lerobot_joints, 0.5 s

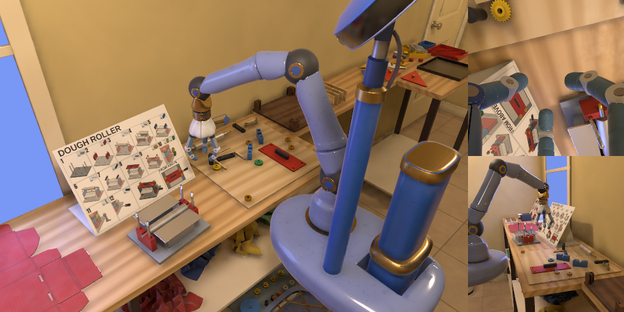R joints -5 23 22 96 -9 63 -107, 490 173 150, 0 1 -100, -72 69 0, 46, tips 0 -31 146, 27 16 146, -27 16 146. Torso joints 516. Base. Camera -395 796 909, 62 -53 -58, -66 -75 -1
{"j1.pos": -4.7, "j2.pos": 22.7, "j3.pos": 21.7, "j4.pos": 95.6, "j5.pos": -8.7, "j6.pos": 63.0, "j7.pos": -107.4, "grip.pos": 32, "thumb_x.pos": 0.0, "thumb_y.pos": -30.5, "thumb_z.pos": 146.3, "index_x.pos": 27.0, "index_y.pos": 15.6, "index_z.pos": 146.1, "middle_x.pos": -27.3, "middle_y.pos": 15.6, "middle_z.pos": 146.0, "t1.pos": 516.4, "forward.pos": 0.0, "left.pos": 0.0, "turn_left.pos": 0.0}

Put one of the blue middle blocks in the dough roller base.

{"j1.pos": 5.2, "j2.pos": 24.2, "j3.pos": 12.4, "j4.pos": 96.1, "j5.pos": -5.8, "j6.pos": 60.1, "j7.pos": -97.3, "grip.pos": 32, "thumb_x.pos": 0.0, "thumb_y.pos": -31.4, "thumb_z.pos": 146.8, "index_x.pos": 27.1, "index_y.pos": 15.8, "index_z.pos": 146.4, "middle_x.pos": -27.1, "middle_y.pos": 15.5, "middle_z.pos": 146.9, "t1.pos": 516.4, "forward.pos": 0.1, "left.pos": 0.1, "turn_left.pos": 0.0}
